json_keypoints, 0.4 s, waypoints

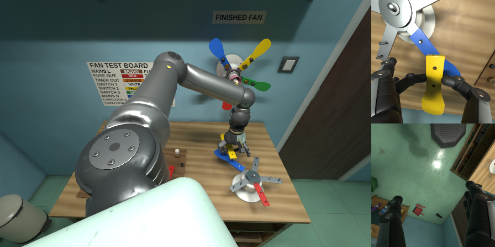R 522 -269 453, 0 0 -100, 0 100 0, 126, tips 0 -75 145, 23 74 147, 0 74 147, -23 74 147. L 507 422 147, 3 -1 -100, -91 40 -4, 25, tips 0 24 128, 23 -80 144, 0 -18 130, -23 -80 144. Base. Head 64 42. Camera 92 76 785, 32 66 -68, 90 -44 0
{"right": {"points": [522.1, -269.1, 572.9, 521.8, -342.4, 453.1, 521.8, -196.3, 452.8], "thumb": [0.0, -75.3, 145.1], "index": [23.0, 73.6, 146.7], "middle": [0.0, 73.6, 146.7], "ring": [-23.0, 73.6, 146.7]}, "left": {"points": [502.3, 423.0, 266.6, 486.0, 430.9, 145.9, 527.1, 412.8, 147.5], "thumb": [0.0, 24.1, 128.2], "index": [23.0, -80.3, 144.4], "middle": [0.0, -18.5, 130.3], "ring": [-23.0, -80.4, 144.4]}, "base": [0.0, 0.0, 0.000], "head": [1.114, 0.739]}

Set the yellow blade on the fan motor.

{"right": {"points": [522.1, -270.0, 572.8, 522.0, -343.1, 452.8, 522.0, -197.0, 452.7]}, "left": {"points": [585.2, 361.8, 270.2, 578.9, 370.6, 149.8, 599.3, 348.7, 150.8], "thumb": [0.0, 18.3, 125.9], "index": [23.0, -80.0, 144.6], "middle": [0.0, -9.5, 126.2], "ring": [-23.0, -80.0, 144.6]}}
